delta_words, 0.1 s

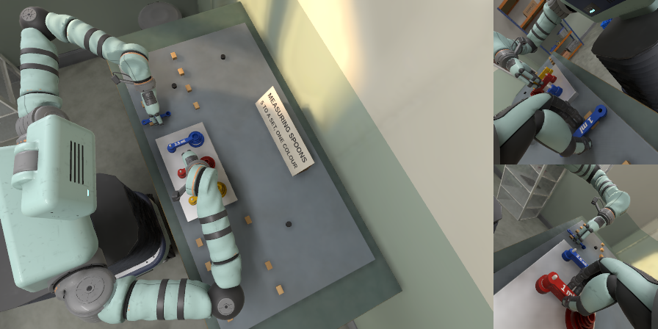R -109 836 245, -1 100 2, -38 -2 92, 9, tips 13 28 105, 18 50 106, 3 51 105. L -246 871 431, 0 100 0, -41 0 91, 25, tips 12 -20 105, 18 -58 106, 3 -58 105. Base. Camera 898, 7 95 29, 100 -8 0

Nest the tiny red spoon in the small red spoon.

R right 0 close 9t501509497i499494498m500497499 L down 1 close 7t500495500i500504500m500504500 B500500500
